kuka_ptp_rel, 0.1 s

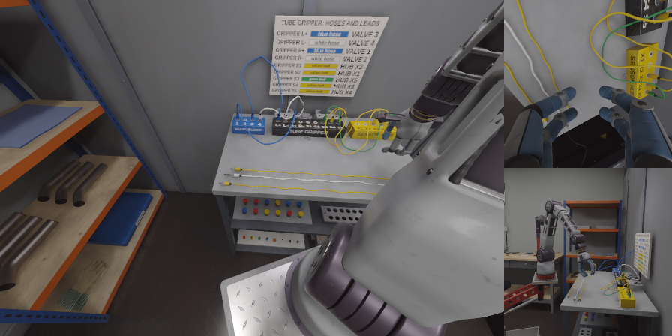R joints 56 12 125 4 19 -23, 569 -424 135, 24 -32 -92, 76 -53 38, 33, tips 18 -25 146, 18 24 147, -18 25 147, -18 -25 146. Torso joints 410. Camera 287 166 500, 64 -20 -74, -30 -95 0

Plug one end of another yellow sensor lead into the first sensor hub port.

PTP_REL {A1 2.57, A2 3.26, A3 -3.91, A4 -0.14, A5 4.88, A6 -5.32}
GRIP(33.2)
